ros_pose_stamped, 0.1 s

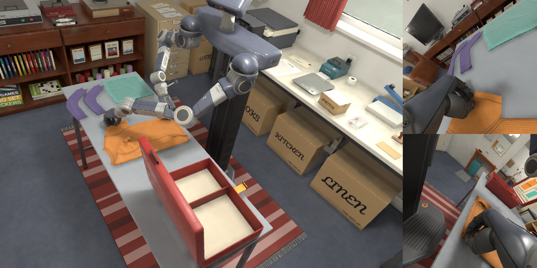R 220 -130 14, 0 8 -100, -1 100 8, 0, tips 16 42 121, 21 56 124, 4 57 124, -12 55 121, -28 57 109. L 522 -206 15, 1 -4 -100, -34 94 -4, 0, tips 16 -45 122, 21 -58 125, 4 -56 124, -13 -55 122, -28 -57 110. Base. Camera 932 960 1120, -49 -54 -68, -81 56 13
right_pose: {position: {x: 0.2202, y: -0.1302, z: 0.0138}, orientation: {x: 0.003, y: -0.999, z: -0.038, w: 0.001}}
right_gripper: {position: 0.0000}
right_thumb: {thumb_x: 0.0159, thumb_y: 0.0423, thumb_z: 0.1213}
right_index: {index_x: 0.0206, index_y: 0.0562, index_z: 0.1239}
right_middle: {middle_x: 0.0041, middle_y: 0.0570, middle_z: 0.1237}
right_ring: {ring_x: -0.0122, ring_y: 0.0554, ring_z: 0.1213}
right_little: {little_x: -0.0279, little_y: 0.0572, little_z: 0.1095}
left_pose: {position: {x: 0.5220, y: -0.2056, z: 0.0150}, orientation: {x: -0.174, y: 0.985, z: -0.019, w: 0.004}}
left_gripper: {position: 0.0000}
left_thumb: {thumb_x: 0.0163, thumb_y: -0.0447, thumb_z: 0.1216}
left_index: {index_x: 0.0207, index_y: -0.0584, index_z: 0.1248}
left_middle: {middle_x: 0.0041, middle_y: -0.0561, middle_z: 0.1238}
left_ring: {ring_x: -0.0127, ring_y: -0.0550, ring_z: 0.1217}
left_little: {little_x: -0.0279, little_y: -0.0567, little_z: 0.1095}
base: {forward: 0.0000, left: 0.0000, turn_left: 0.000}

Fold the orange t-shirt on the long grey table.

right_pose: {position: {x: 0.2205, y: -0.1305, z: 0.0121}, orientation: {x: 0.003, y: -0.999, z: -0.037, w: 0.001}}
right_gripper: {position: 0.0006}
right_thumb: {thumb_x: 0.0169, thumb_y: 0.0502, thumb_z: 0.1189}
right_index: {index_x: 0.0205, index_y: 0.0498, index_z: 0.1220}
right_middle: {middle_x: 0.0041, middle_y: 0.0545, middle_z: 0.1233}
right_ring: {ring_x: -0.0122, ring_y: 0.0534, ring_z: 0.1213}
right_little: {little_x: -0.0280, little_y: 0.0553, little_z: 0.1095}
left_pose: {position: {x: 0.5216, y: -0.2053, z: 0.0129}, orientation: {x: -0.173, y: 0.985, z: -0.018, w: 0.004}}
left_thumb: {thumb_x: 0.0163, thumb_y: -0.0527, thumb_z: 0.1186}
left_index: {index_x: 0.0200, index_y: -0.0491, index_z: 0.1220}
left_middle: {middle_x: 0.0041, middle_y: -0.0536, middle_z: 0.1229}
left_ring: {ring_x: -0.0127, ring_y: -0.0531, ring_z: 0.1217}
left_little: {little_x: -0.0279, little_y: -0.0550, little_z: 0.1095}
base: {forward: -0.0002, left: 0.0001, turn_left: 0.000}
